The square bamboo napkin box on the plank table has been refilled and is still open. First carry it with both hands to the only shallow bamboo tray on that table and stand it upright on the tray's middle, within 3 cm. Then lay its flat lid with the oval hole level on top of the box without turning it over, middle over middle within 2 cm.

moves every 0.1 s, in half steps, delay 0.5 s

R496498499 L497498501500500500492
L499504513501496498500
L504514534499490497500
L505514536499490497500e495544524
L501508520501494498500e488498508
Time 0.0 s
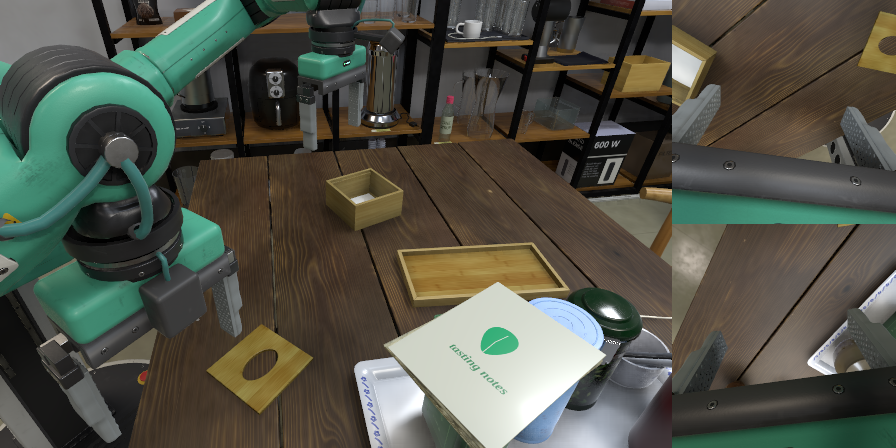C534 R469572308500600500561500579110e401557258 L502566415500600501440500420110e463523499

Le483460495
L497500507501496498485e480470501
L507514537500486496500e469494520
L514530568500476494472e446492535
L517538584498470493500e432486536
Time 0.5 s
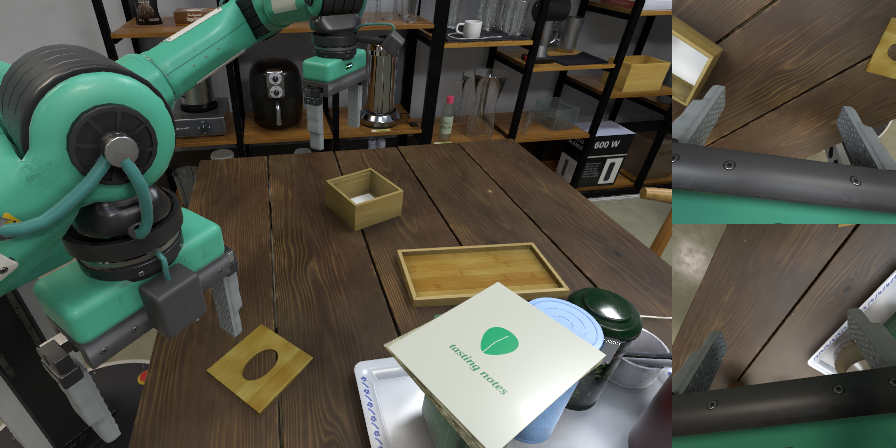C534 R469572308500600500561500579110e401557257 L504568421501600500444500417102e463531503

L515538588499466491486e428480530
L515538588501464492500e433478523
L517538584501464492487e442476516
L517536582501464492500
L515536581502464490500
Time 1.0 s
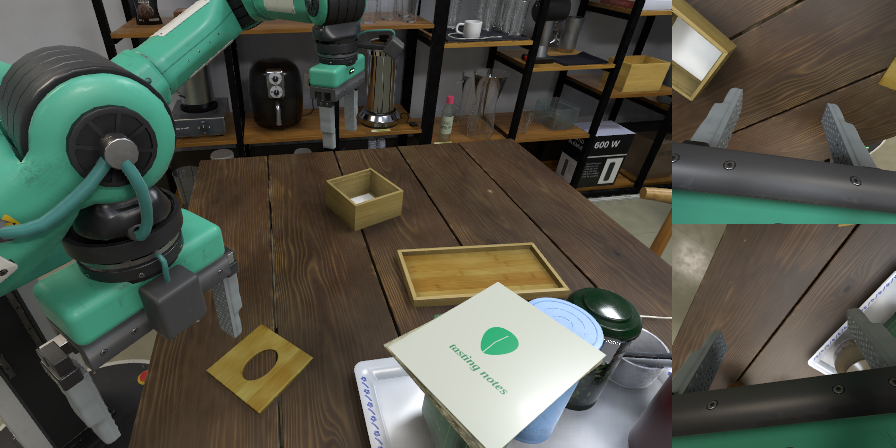C534 R469572308500600500561500580110e401557257 L506573431504600501455502411073e454525507

L515536581500466489500
L515534581499466491500
L515536581499464491500
L515538583501464492500
L515542583502466490500
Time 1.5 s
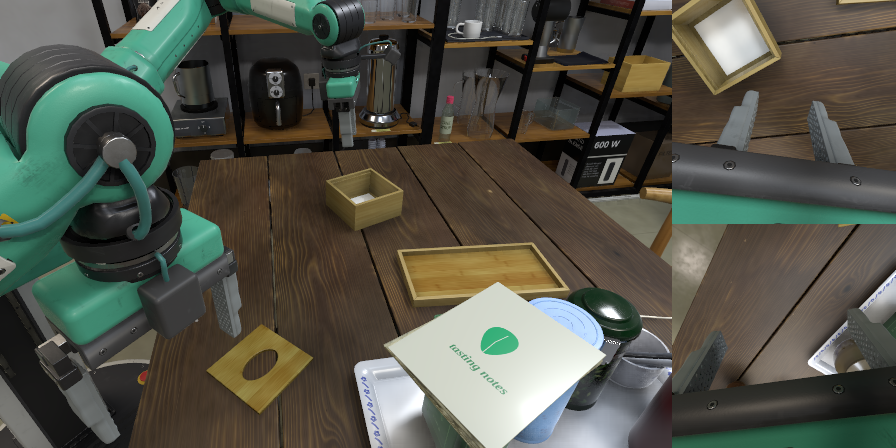C534 R469572308500600500561500579110e401557257 L511584453511599502487504401046e436520513

L517546584500466489500
L516554579499466491500
L515560572499468491500
L510564551500474494500
L506562528501480496500
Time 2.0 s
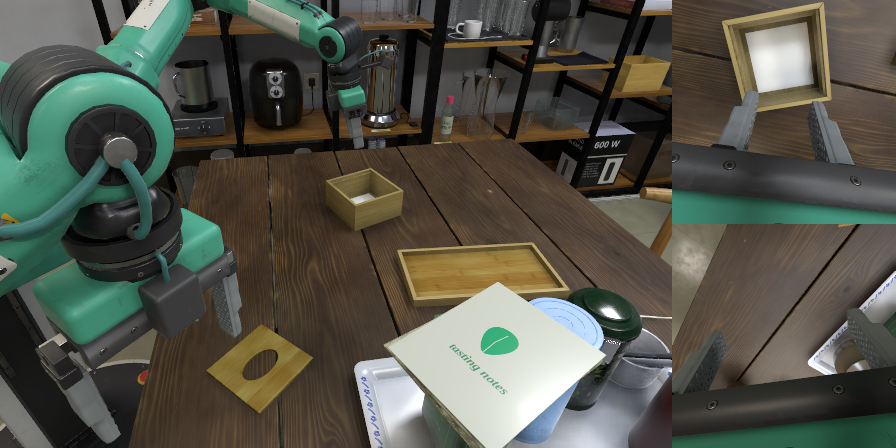C534 R469572308500600500561500579110e401557257 L516595476517598507520503402046e427516514

L503550510501490496500
L501534503
L498516499
hold
hold
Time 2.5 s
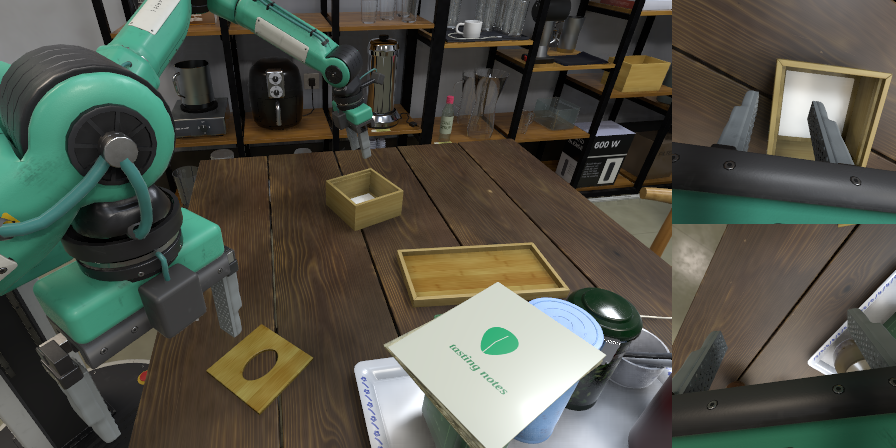C534 R469572308500600500561500579110e401557257 L520611493522597512546500411046e427518515

hold
hold
hold
L496494500500498500500
hold
hold
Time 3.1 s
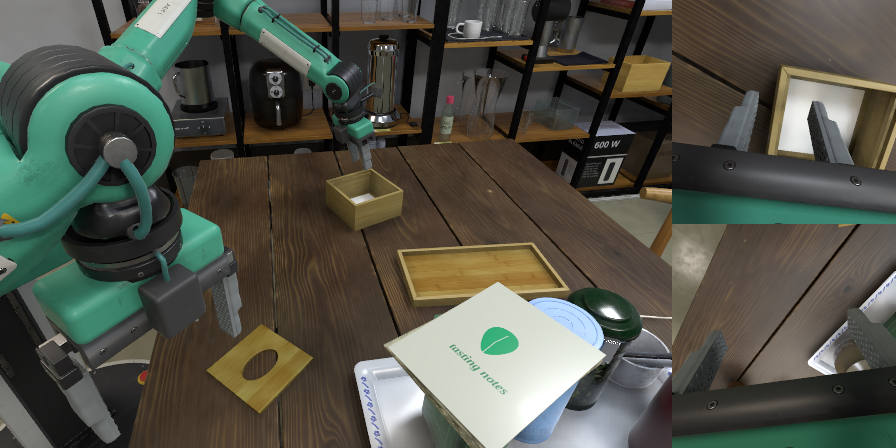C534 R469572308500600500561500579110e401557257 L520618494523597513548500413046e431520515

hold
R501508526504506501495e506486507 L496516499
R503518553510512502487e507472509 L494534500500502500500
R506526578517518505500e511462515 L494546500
R507530593521524506493e515468521 L496548499
R507530597523528507500e522494526 L498538499
R505530597525528508493e529524531 L500528500500500500460
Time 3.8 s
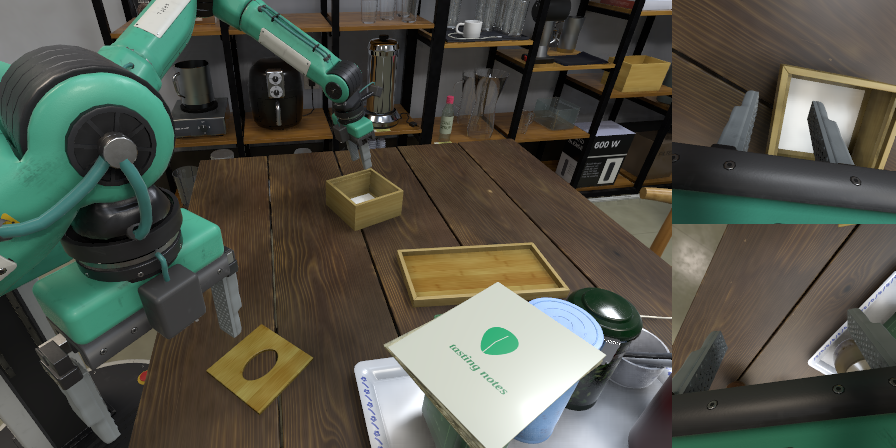C534 R469572308500600500561500579110e401557257 L520617494522597513549500413046e430519515

R506528595527528508500e529538531 L498514499500500500460
R507528591525528508493e525542529 L496502499500502500469
R506526588526526506500e523542528 L490498487501504498500
R507528586526526506494 L482498474501506498500
R508526585525528508500 L475500460500508500500
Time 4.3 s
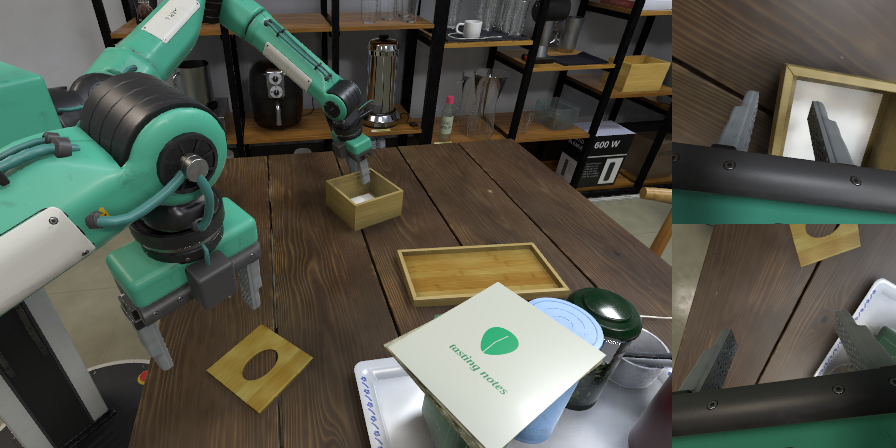C534 R471580328497599515574492567090e404550262 L520629494522597513548500412046e435523515

R510524585523528507500 L471500452498510499500
R508526585523528507500 L467500446498512499500
R508524583525528508500 L465500446500512500500
R508524583526526506500 L466500444500512500500
R510526583524526505500 L466500444500512500500
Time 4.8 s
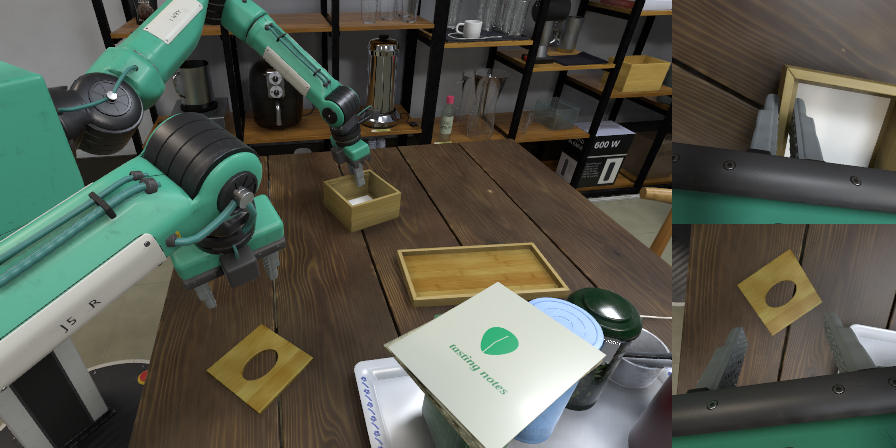C534 R474588353496592538589486543070e411561269 L518631492523597512546500411011e436523514

R510526585523528507500e510542534 L466500444498512499500
R511526586525528508500e510542536 L467500446498512499500
R511530588526528506500 L468500449498512499500
R513534589524528505500 L473500453500510500500
R514538589523526507500 L479500462500508500500
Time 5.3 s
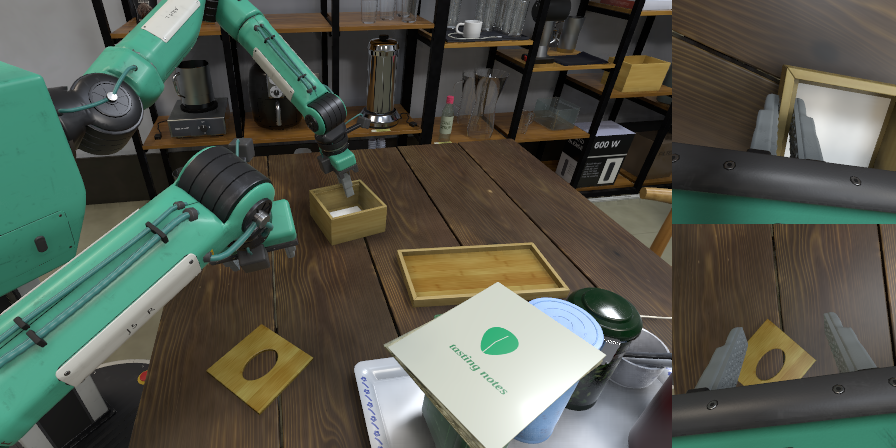C534 R477595375502582558598486516070e415573277 L511631478524597510537501407011e435522514

R514544585523524507500 L482500474
R514546570517522505500 L490500487498502499500e503510503
R511546554512516503500 L494500493e500510504
R508536535506508500500
R505526521
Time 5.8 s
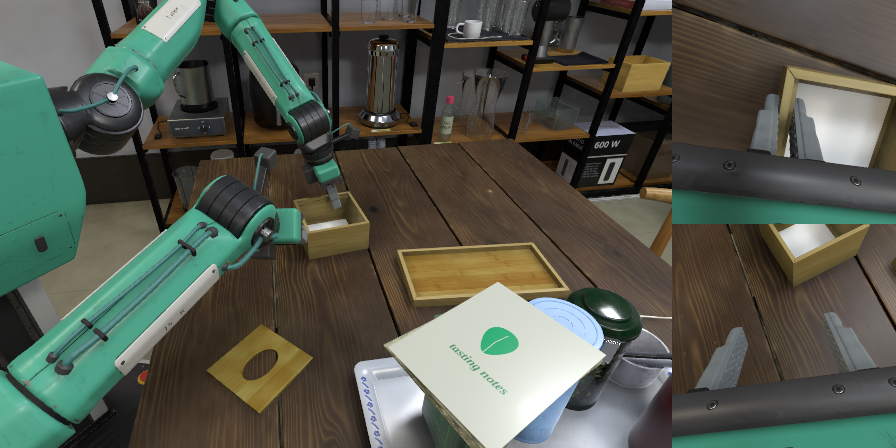C534 R481603399514568572599493488070e417586287 L503631465525597507527500404011e436522514

R501512509 L498500499
L498500499500500500500
hold
hold
hold
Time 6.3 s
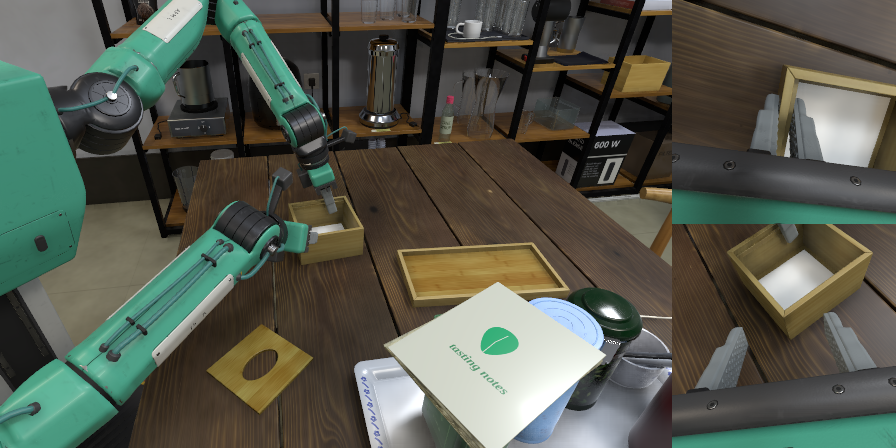C534 R485615416523558578596500472070e417597299 L501631461525597507525500403011e437523514

hold
hold
R496496499
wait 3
R500514511
R504530523
R505538530e502514533
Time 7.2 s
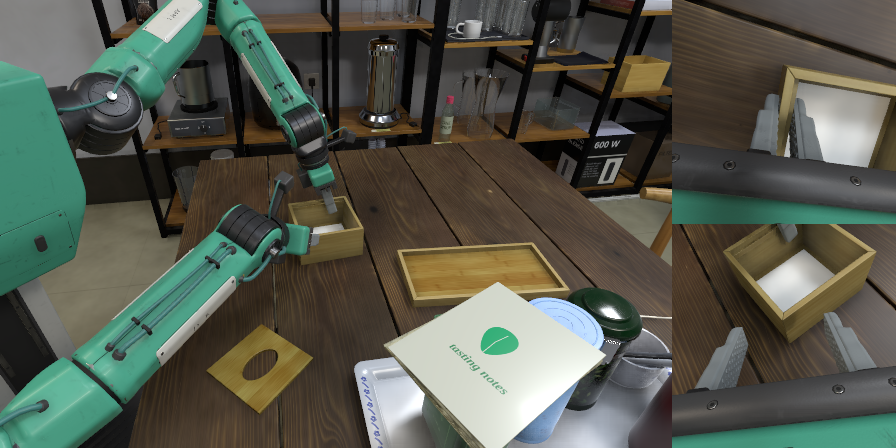C534 R485617417523558578596500472070e417598300 L501631461525596507525500403011e437523514

R507538531e502512533
R507532526e501512530
R503524520e501512526
R501512509e499506513
hold
